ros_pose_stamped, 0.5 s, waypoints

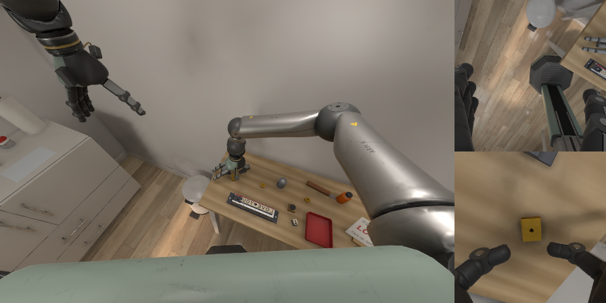R 514 -57 43, 1 -1 -100, -7 100 -1, 39, tips 0 -31 129, 23 103 129, 0 26 131, -23 103 129. L 489 301 464, 0 0 -100, 0 -100 0, 126, tips 0 76 145, 23 -74 147, 0 -74 147, -23 -74 147. Base. Camera 131 -2 728, 61 -3 -79, -4 -100 0
right_pose: {position: {x: 0.5137, y: -0.0571, z: 0.0431}, orientation: {x: -0.034, y: 0.999, z: -0.003, w: 0.003}}
right_gripper: {position: 0.0395}
right_thumb: {thumb_x: 0.0000, thumb_y: -0.0311, thumb_z: 0.1292}
right_index: {index_x: 0.0230, index_y: 0.1027, index_z: 0.1291}
right_middle: {middle_x: 0.0000, middle_y: 0.0261, middle_z: 0.1309}
right_ring: {ring_x: -0.0230, ring_y: 0.1025, ring_z: 0.1291}
left_pose: {position: {x: 0.4889, y: 0.3011, z: 0.4636}, orientation: {x: 1.000, y: 0.000, z: -0.001, w: 0.001}}
left_gripper: {position: 0.1261}
left_thumb: {thumb_x: 0.0000, thumb_y: 0.0757, thumb_z: 0.1449}
left_index: {index_x: 0.0230, index_y: -0.0741, index_z: 0.1465}
left_middle: {middle_x: 0.0000, middle_y: -0.0741, middle_z: 0.1465}
left_ring: {ring_x: -0.0230, ring_y: -0.0741, ring_z: 0.1465}
base: {forward: 0.0000, left: 0.0000, turn_left: 0.000}

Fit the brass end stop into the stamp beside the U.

right_pose: {position: {x: 0.5137, y: -0.0571, z: 0.0432}, orientation: {x: -0.034, y: 0.999, z: -0.003, w: 0.003}}
right_gripper: {position: 0.0386}
right_thumb: {thumb_x: 0.0000, thumb_y: -0.0299, thumb_z: 0.1293}
right_index: {index_x: 0.0230, index_y: 0.1027, index_z: 0.1281}
right_middle: {middle_x: 0.0000, middle_y: 0.0261, middle_z: 0.1299}
right_ring: {ring_x: -0.0230, ring_y: 0.1025, ring_z: 0.1281}
left_pose: {position: {x: 0.4888, y: 0.3011, z: 0.4636}, orientation: {x: 1.000, y: 0.000, z: 0.000, w: 0.000}}
base: {forward: 0.0001, left: 0.0001, turn_left: 0.000}
